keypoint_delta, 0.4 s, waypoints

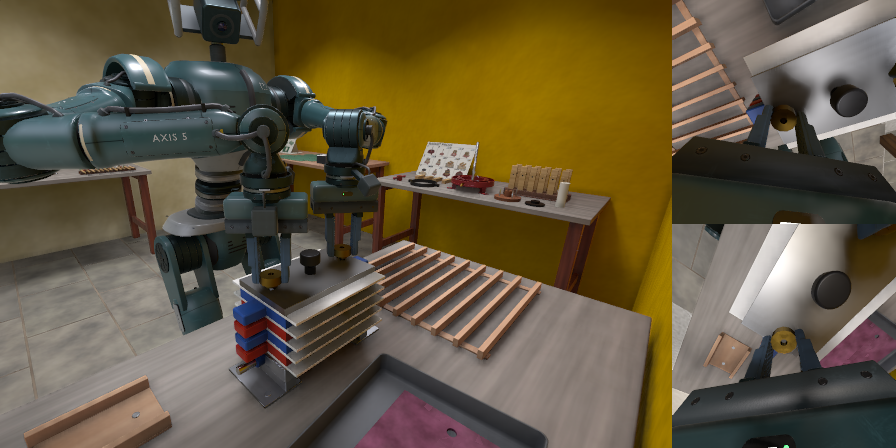R -94 228 447, -1 100 2, 100 1 7, 31. L 15 230 555, -1 100 0, -98 -1 -20, 32. Base. Camera 406, 0 31 95, 100 -2 0

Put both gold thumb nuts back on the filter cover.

R501504501521499534476500463 L499502502518501536481500459 B500500500
